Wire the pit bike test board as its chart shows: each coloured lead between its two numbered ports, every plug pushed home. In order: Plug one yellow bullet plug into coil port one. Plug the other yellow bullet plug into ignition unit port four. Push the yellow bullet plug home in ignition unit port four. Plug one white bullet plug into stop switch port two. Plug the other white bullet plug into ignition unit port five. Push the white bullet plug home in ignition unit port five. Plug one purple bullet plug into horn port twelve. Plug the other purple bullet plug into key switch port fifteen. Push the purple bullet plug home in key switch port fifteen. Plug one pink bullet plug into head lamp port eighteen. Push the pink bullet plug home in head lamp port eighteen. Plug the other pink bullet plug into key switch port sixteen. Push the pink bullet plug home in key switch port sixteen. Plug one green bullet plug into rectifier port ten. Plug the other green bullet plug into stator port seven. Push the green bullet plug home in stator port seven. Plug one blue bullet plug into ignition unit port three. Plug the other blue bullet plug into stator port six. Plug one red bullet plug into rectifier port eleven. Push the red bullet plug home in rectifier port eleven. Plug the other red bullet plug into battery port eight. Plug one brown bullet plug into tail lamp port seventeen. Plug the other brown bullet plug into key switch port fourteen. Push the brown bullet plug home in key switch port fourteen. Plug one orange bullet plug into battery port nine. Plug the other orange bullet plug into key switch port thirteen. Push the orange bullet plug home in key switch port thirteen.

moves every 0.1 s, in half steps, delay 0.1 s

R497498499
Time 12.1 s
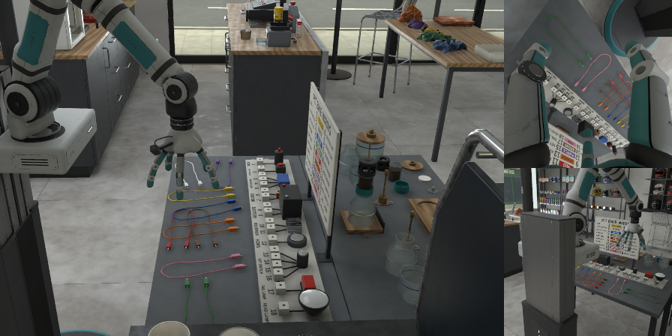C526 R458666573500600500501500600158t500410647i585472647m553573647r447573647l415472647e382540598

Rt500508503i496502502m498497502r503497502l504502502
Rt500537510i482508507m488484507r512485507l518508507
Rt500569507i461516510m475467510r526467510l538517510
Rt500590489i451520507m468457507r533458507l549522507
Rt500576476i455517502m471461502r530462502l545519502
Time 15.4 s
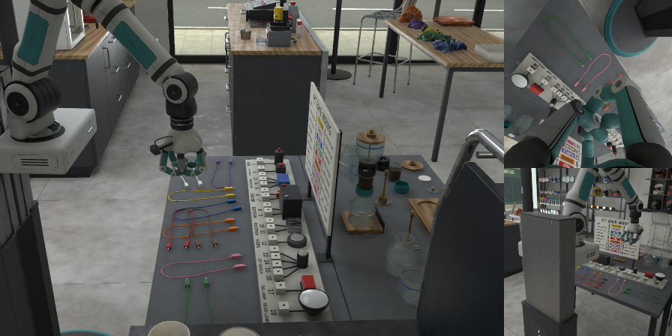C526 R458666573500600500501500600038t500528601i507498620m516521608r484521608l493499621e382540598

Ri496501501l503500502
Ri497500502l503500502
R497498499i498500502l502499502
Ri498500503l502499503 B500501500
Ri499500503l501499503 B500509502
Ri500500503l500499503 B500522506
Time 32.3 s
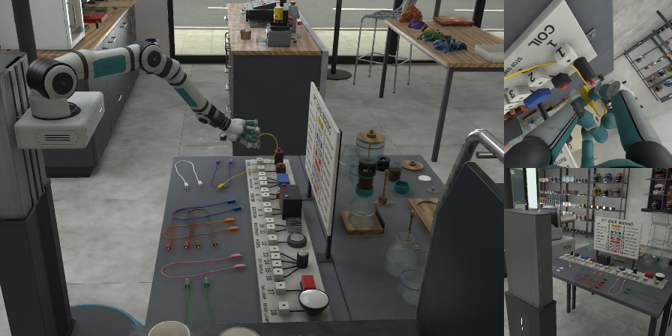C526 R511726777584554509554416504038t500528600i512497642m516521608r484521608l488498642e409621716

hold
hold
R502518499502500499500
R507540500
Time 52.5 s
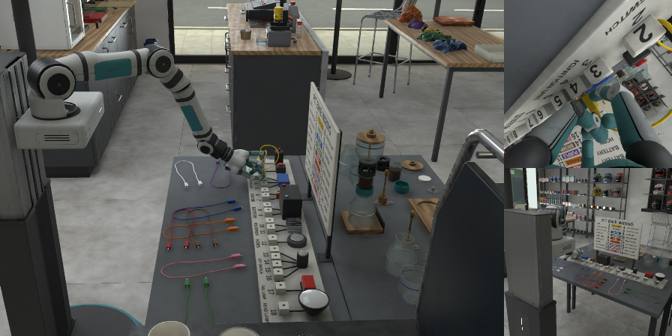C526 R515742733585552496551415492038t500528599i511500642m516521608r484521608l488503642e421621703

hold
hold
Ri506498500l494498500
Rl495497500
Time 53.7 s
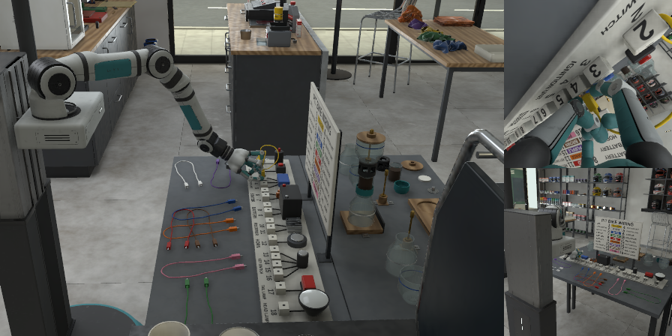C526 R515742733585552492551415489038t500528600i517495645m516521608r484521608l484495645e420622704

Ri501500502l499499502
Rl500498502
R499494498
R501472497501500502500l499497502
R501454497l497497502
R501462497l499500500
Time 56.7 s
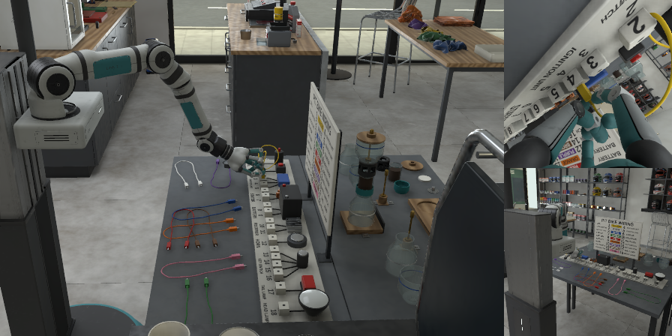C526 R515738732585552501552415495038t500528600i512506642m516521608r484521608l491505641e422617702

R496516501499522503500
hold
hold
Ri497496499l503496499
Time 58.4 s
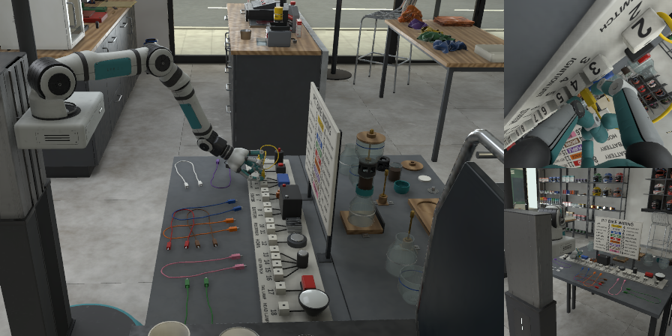C526 R515741733585553492552415489038t500528600i520494646m516521608r484521608l480494646e420620704

R474478500495496503500
R452466503484492508500
R432458506472488512500
R425462509458482516500
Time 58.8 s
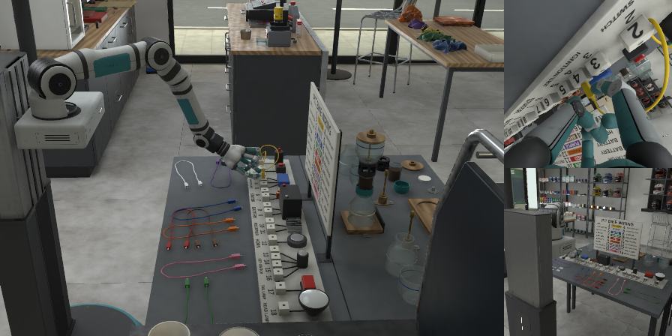C526 R509737733583555492555416496038t500528599i519494647m516521608r484521608l480494646e418613706

R427474510447478518500
R432484509446476519500
R435490507445476522500
R438492508446476524500
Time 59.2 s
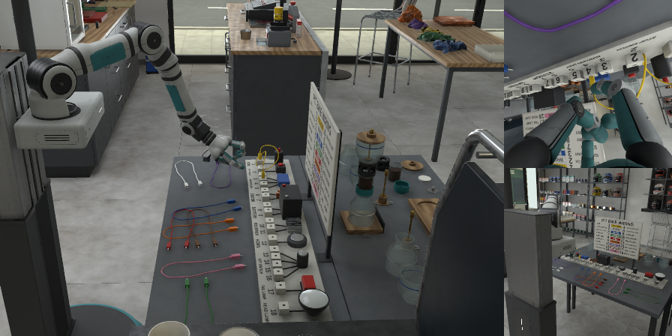C526 R493731735578560484562429533038t500528600i519494647m516521608r484521608l480494646e411603711

R439494509448476527500
R440494506449476529500
R441496505452474532500
R442498507454472535500
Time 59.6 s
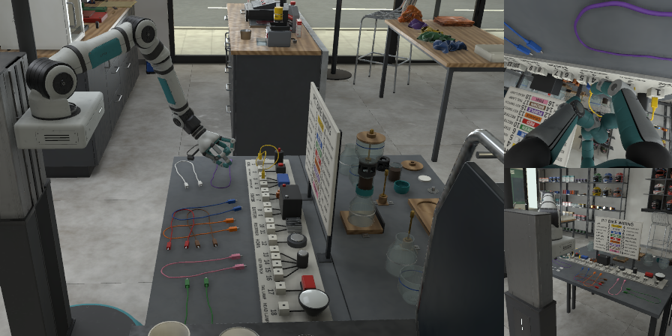C526 R478730737569567471562467571038t500528599i519494647m516521608r484521608l480494646e404598716

R442498507457472536500
R441498505459472539500
R441498505463472541500
R441498505467470544500
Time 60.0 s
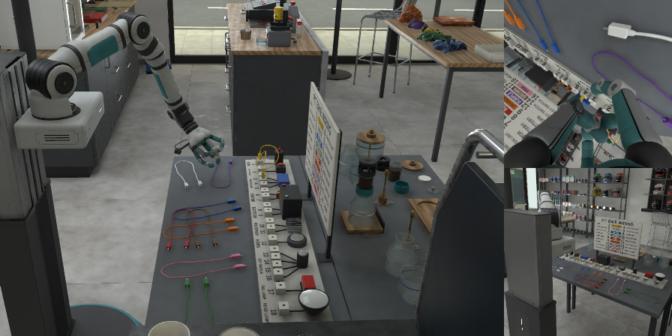C526 R467730738558573463550504586038t500528600i519494647m516521608r484521608l480494646e400597718

R441500505469468547500
R441502505473468549500
R440506504477468549500
R440514504482468548500
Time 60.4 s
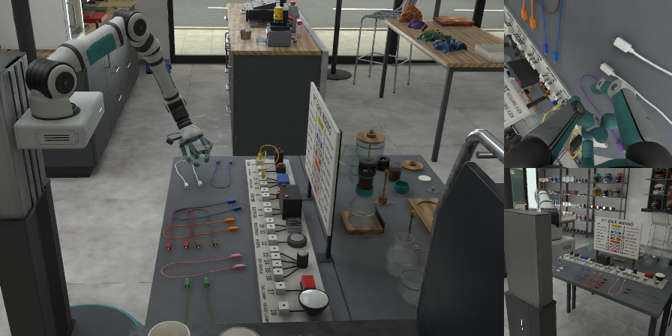C526 R453731739541580457521538590038t500528599i519494647m516521608r484521608l480494646e397595720

R440522504483470547500
R449526503487474542500
R461526502492478534500
R473520499497484524500
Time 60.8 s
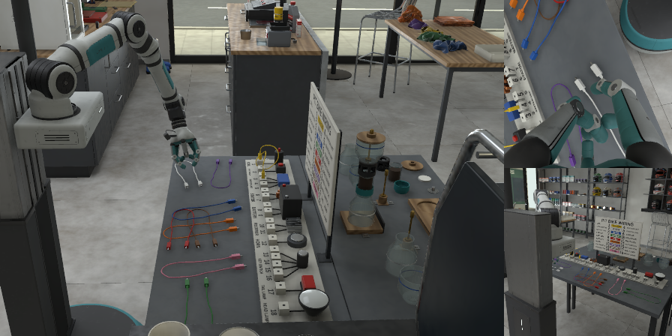C526 R439737741521586453482551584038t500528599i519494647m516521608r484521608l480494646e396599722

R483512499498492516500
R492504498
hold
hold
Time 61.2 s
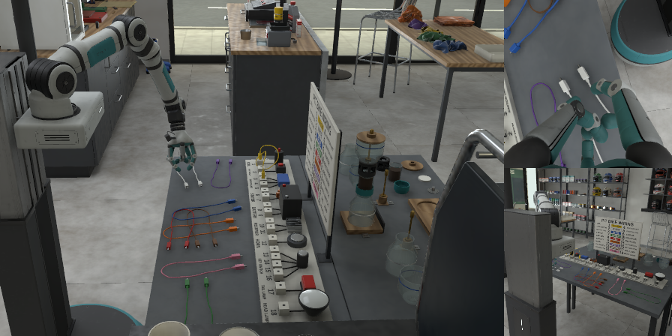C526 R436739741516587452472550582038t500528600i519494647m516521608r484521608l480494646e396600722

R501504487
R505514475
R510526460
R512532456502500499500
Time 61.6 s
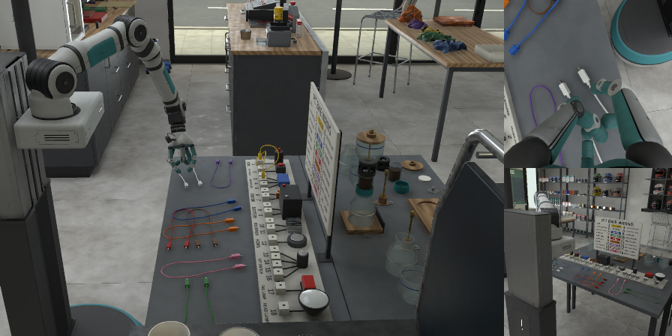C526 R437741738516587452473550582038t500528599i519494647m516521608r484521608l480494646e397601721

R508534466
R504532481
R501524490
R499514496
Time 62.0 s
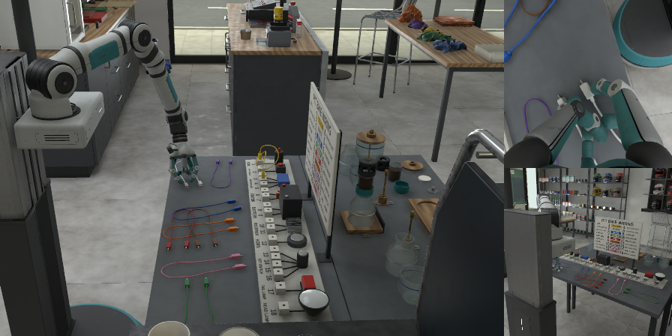C526 R439749731516587453473550582038t500528600i519494647m516521608r484521608l480494646e401605720

hold
R499500498500502500500
hold
hold
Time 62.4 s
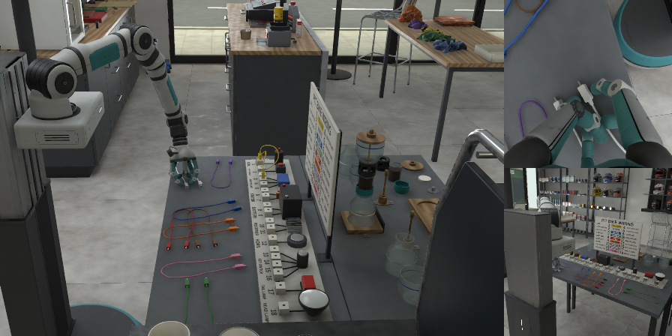C526 R439751731516587453473550583038t500528599i519494647m516521608r484521608l480494646e401607720

Ri494502500l506502500
Ri488504493l512504493
Ri488504493l512504493
Ri488504493l512504493
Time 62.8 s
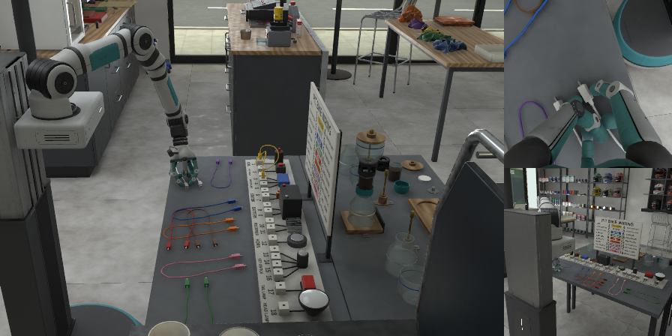C526 R439751731515587453474550583038t500528600i513497644m516521608r484521608l487496644e401607720

Ri488502492l512502492
Ri487500492l512501492
Rl512500492
Ri488500493l512500493
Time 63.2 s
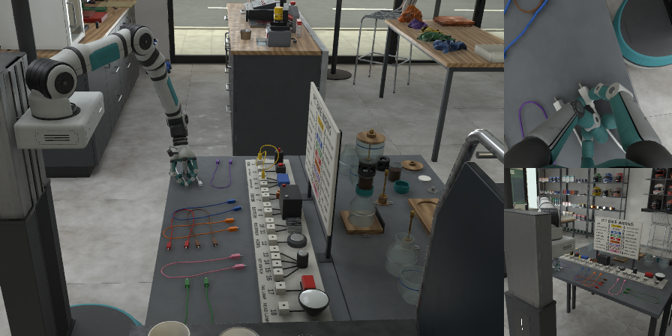C526 R439751731515587453474550583038t500528599i512498643m516521608r484521608l488498642e401607720

hold
hold
R498482497
R498460497501500497500
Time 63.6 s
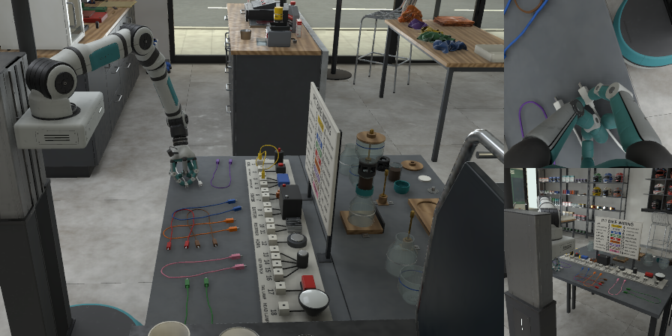C526 R439751731515587453474550583038t500528600i512498643m516521608r484521608l488498642e401607720

R499430498506508491500
R496406498509518484500
R496392498513532477500
R496388498520546472500
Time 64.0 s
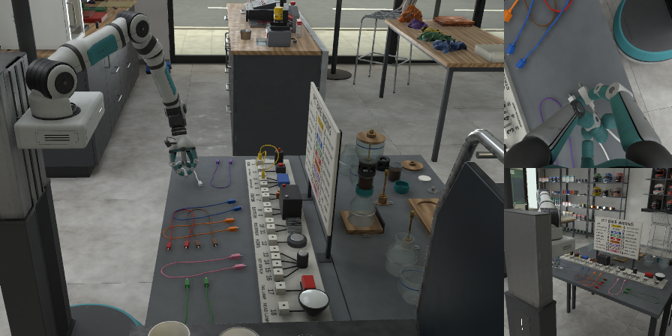C526 R439737731518587455482548586038t500528599i512498643m516521608r484521608l488498642e399593718

R496388498523550470500
R497388495525552472500
R497390495527552475500
R497392495528550477500
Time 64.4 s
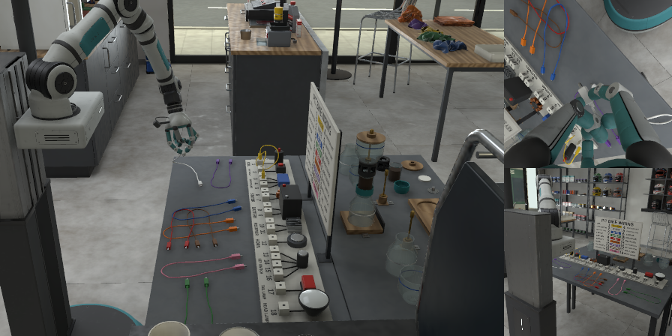C526 R439713731523590463524531592038t500528599i512498643m516521608r484521608l488498642e392571708

R496394493529550478500
R494394494533552481500
R494394494534550482500
R496396493533550485500
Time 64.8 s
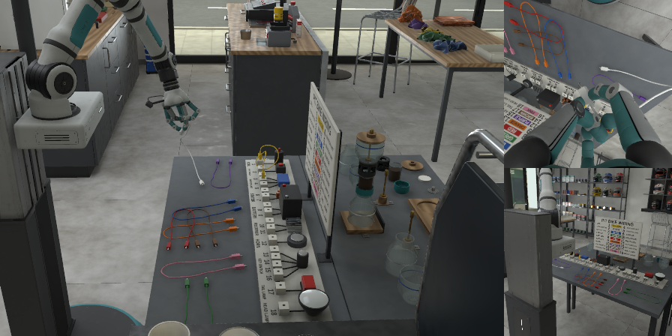C526 R438687730526594478565500576038t500528600i512498643m516521608r484521608l488498642e380548688

R496398493534550487500
R496400493537550487500
R496400493538548489500
R496400493537548490500
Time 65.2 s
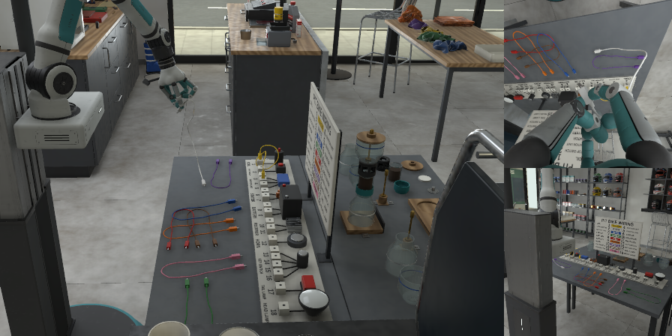C526 R437665730531595494587475543038t500528599i512498643m516521608r484521608l488498642e368538670

R497402492538548492500
R503404493541548492500
R514408493539548493500
R528416496536550493500
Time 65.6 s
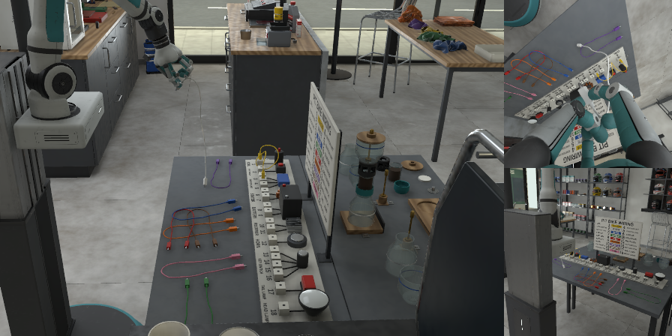C526 R438646729536593508593463505038t500528600i512498643m516521608r484521608l488498642e359534658

R549448499529552497500
R565488500521552503500
R563542501510550508500
R553584504499542510500
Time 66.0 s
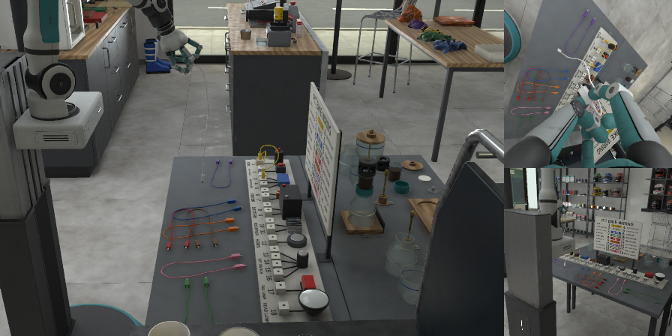C526 R448634729542590513586466461038t500528599i512498643m516521608r484521608l488498642e357534656

R540604507486520507500
R535610513474502500500
R543606522472494494500
R557600532473492489500
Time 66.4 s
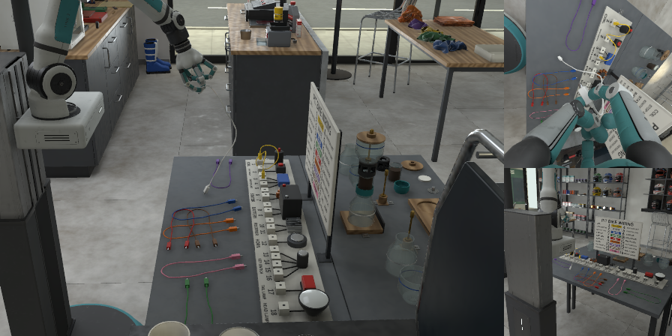C526 R459659732539592494579464451038t500528600i512498643m516521608r484521608l488498642e379543678

R568596537476490485500
R571596539480490480500
R573596538481490474500
R573596538484490472500
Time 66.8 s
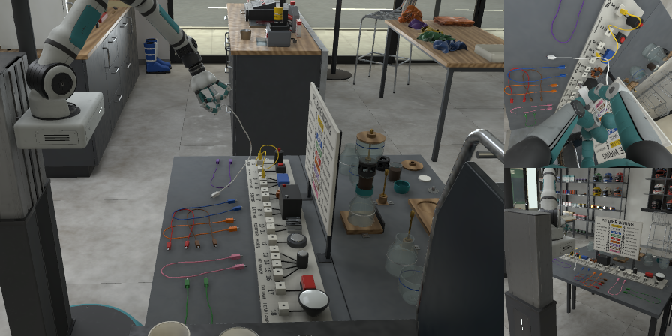C526 R473678739548586483577449461038t500528599i512498643m516521608r484521608l488498642e391556693

R573596538488488472500
R573594538492486469500
R570594537492482469500
R569592536493480471500
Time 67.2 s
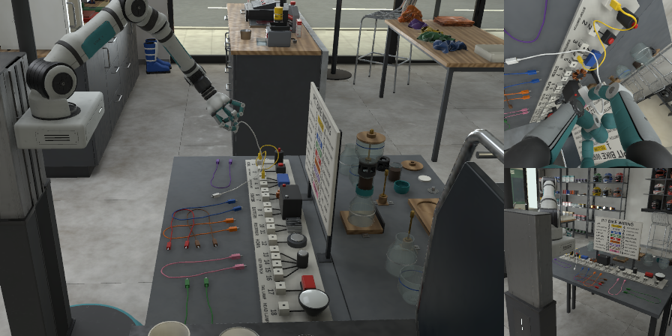C526 R490699748565573478567431472038t500528600i512498643m516521608r484521608l488498642e402580707

R567586532493480476500
R560578530494480480500
R548562526496482483500
R537546519497488488500
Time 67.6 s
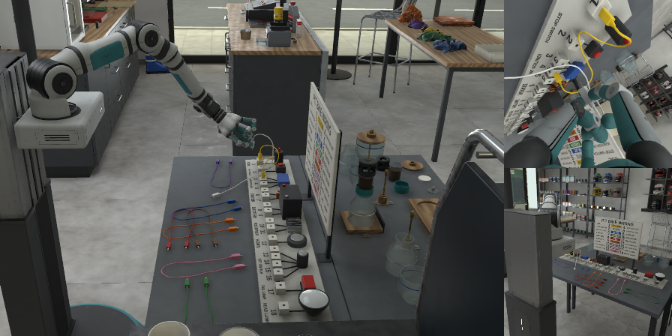C526 R505718755579559484557419484038t500528599i512498643m516521608r484521608l488498642e409606714

R521526510498492494500
R511512505498494497500
hold
R499500498
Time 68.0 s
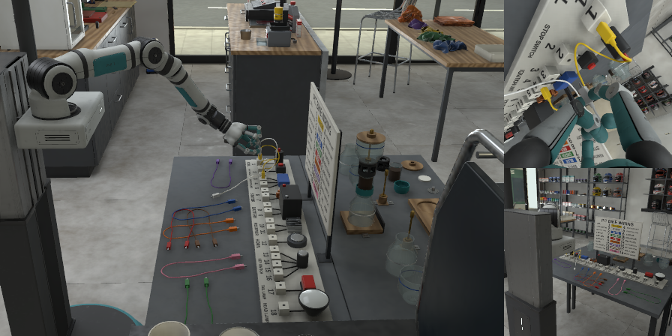C526 R511725759583554488553416489038t500528599i512498643m516521608r484521608l488498642e411617714

hold
R499496498502500499500
R499496498
hold
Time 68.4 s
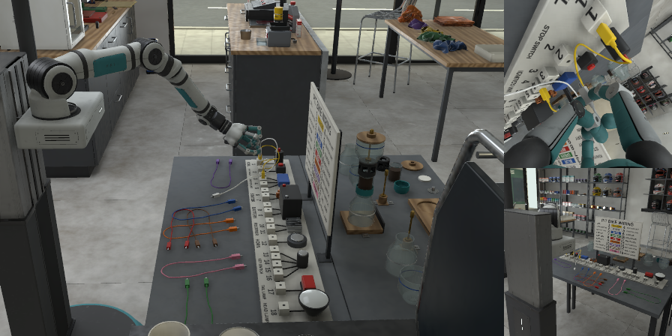C526 R512726759583554488553416490038t500528600i512498643m516521608r484521608l488498642e411618714

hold
R503522498498500501500
R506544498497500502500
R504548495
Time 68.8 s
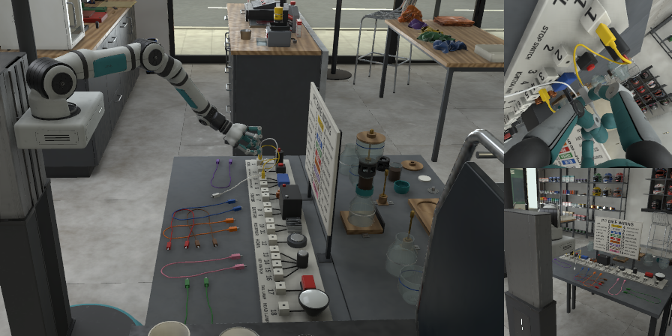C526 R512729759583554487554416490038t500528599i512498643m516521608r484521608l488498642e411624714

R501536497
R496522498
R496508498
R495500496
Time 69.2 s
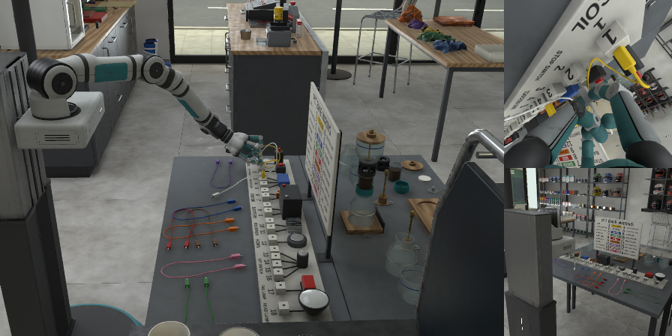C526 R513737758583555487554416491038t500528600i512498643m516521608r484521608l488498642e411630713

R494498492
R498496489
R504496488
R511496491
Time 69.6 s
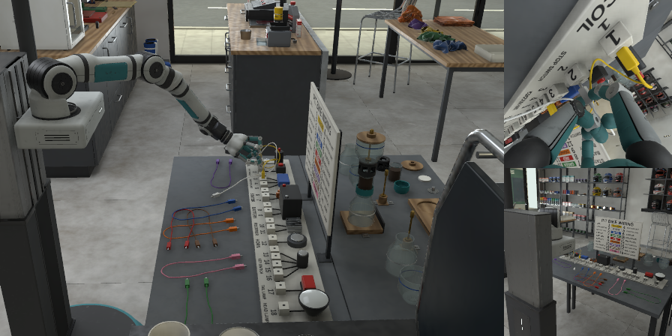C526 R513737757583555487554416491038t500528599i512498643m516521608r484521608l488498642e412629713

R515496497
R512498507
R504498514
R497498517
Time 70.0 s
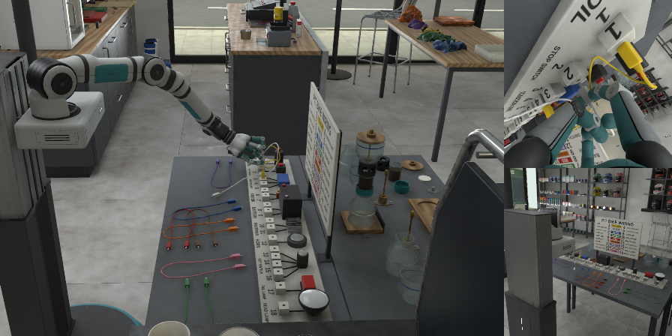C526 R516737758583555487554416491038t500528600i512498643m516521608r484521608l488498642e412633712

R489496517
R482496509
R479496504
R478496495
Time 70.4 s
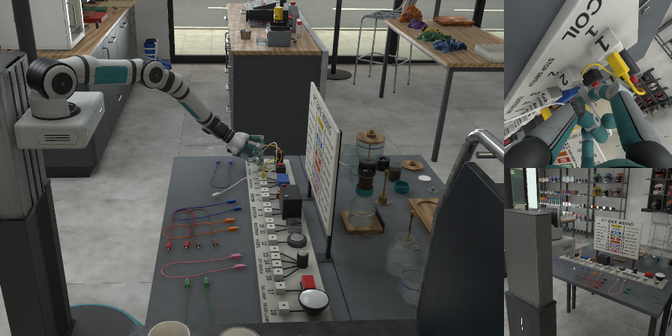C526 R514737761583555487554416491038t500528599i512498643m516521608r484521608l488498642e411633714

R481496489
R486496483
R491498479
R500498478
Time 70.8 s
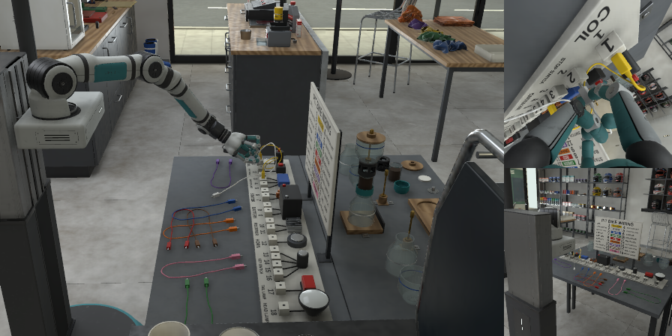C526 R510737760583554487554416491038t500528600i512498643m516521608r484521608l488498642e410629714

R508498480
R513498484
R514496493
R507494507
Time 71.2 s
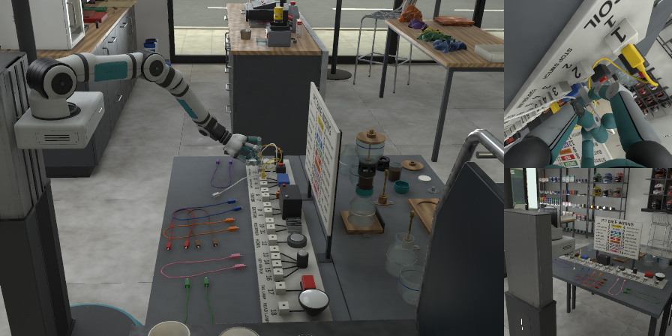C526 R512737756583555487554416491038t500528599i512498643m516521608r484521608l488498642e412628713

R497494517
R494494513
R498496504
R499502498
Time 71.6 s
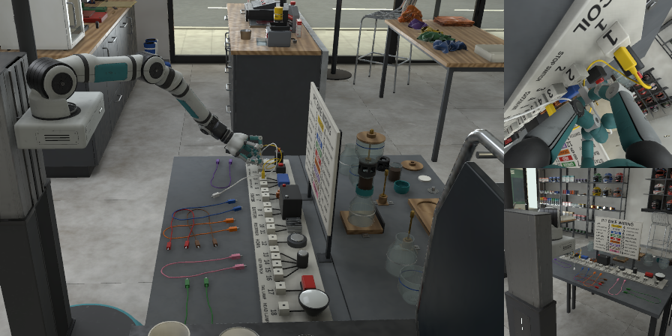C526 R513736759583554487554416491038t500528599i512498643m516521608r484521608l488498642e411630713

R498506497
R498510497
R498510497
R498512497
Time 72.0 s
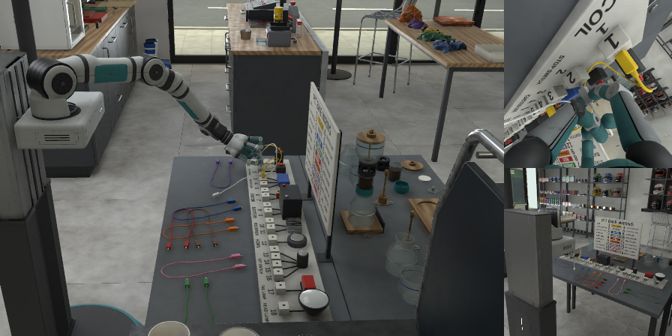C526 R513738759583554487554416491038t500528600i512498643m516521608r484521608l488498642e411632713

R498512497
hold
hold
hold
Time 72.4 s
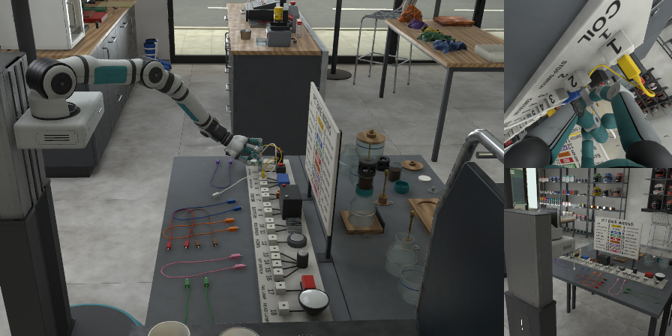C526 R513739759583554487553416491038t500528599i512501642m516521608r484521608l488501641e411634713

R500508493500486500500
R501512490500474500500
R499512488499468503500
R498512489499466503500
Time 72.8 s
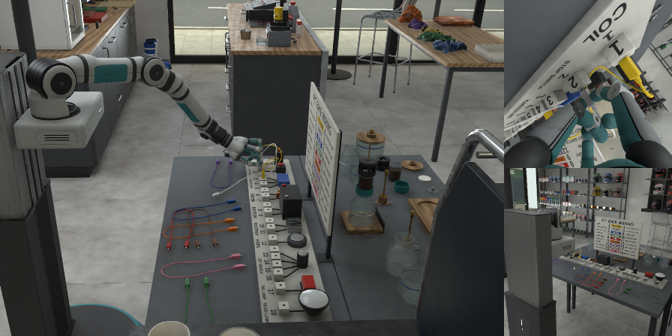C526 R513740759584554495554416496038t500528600i512502642m516521608r484521608l489502641e413630712

R498512489500466500500
R498512489500464500500
R498510489499466503500
R498512489499470503500
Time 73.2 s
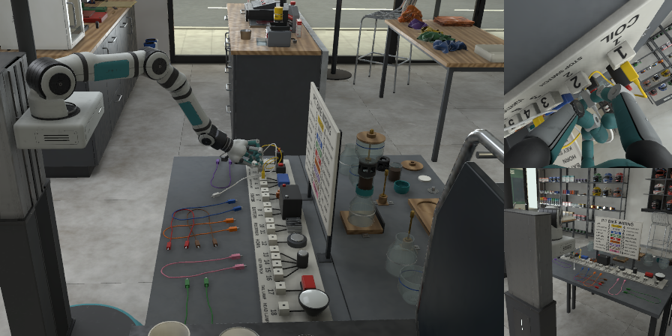C526 R513740758583553517553415510038t500528599i512503642m516521608r484521608l489503640e417624708

R496512493499488503500
R495510496499508503500
R498506501500524500500
R498506501500534500500
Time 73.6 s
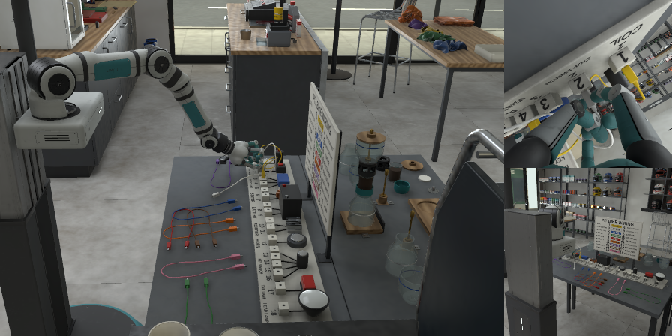C526 R513741758581554522553416514038t500528600i512503642m516521608r484521608l489502641e418624707

R497508502500538500500
R498508501500538500500
R498510501499538503500
R498510501499536503500
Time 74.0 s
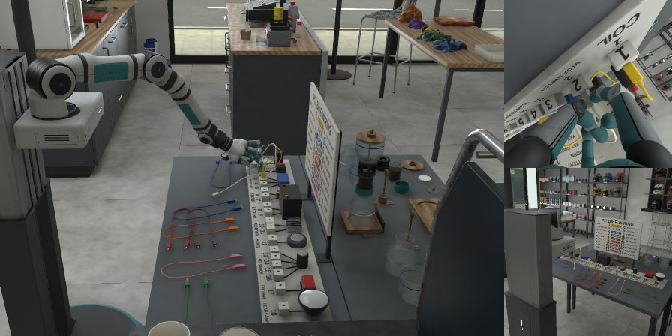C526 R513741758584554499554416498038t500528599i511502641m516521608r484521608l487503641e413632712

R496512498
R497512495500498500500
R497506492500484500500
R499500491498478501500
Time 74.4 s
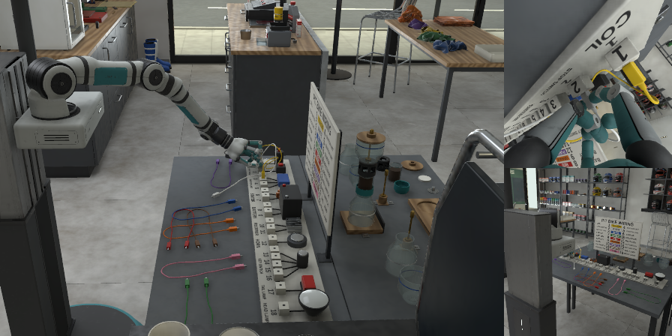C526 R513742759584554492554416494038t500528600i510502641m516521608r484521608l486505641e412633712

R499498491498476501500
R497496492501476502500
R497496492501484502500
hold
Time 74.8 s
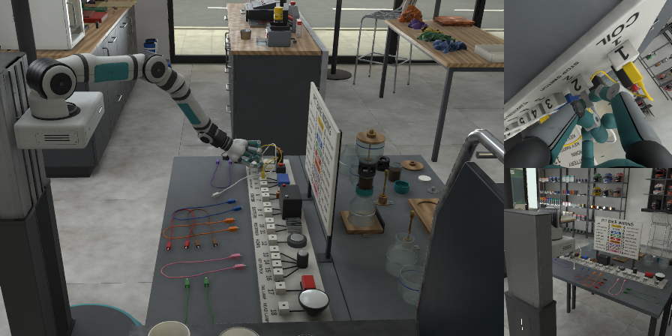C526 R513741758584554505554416503038t500528599i511500642m516521608r484521608l487502642e415627710

hold
hold
Ri506497500l495497500
Ri505497500
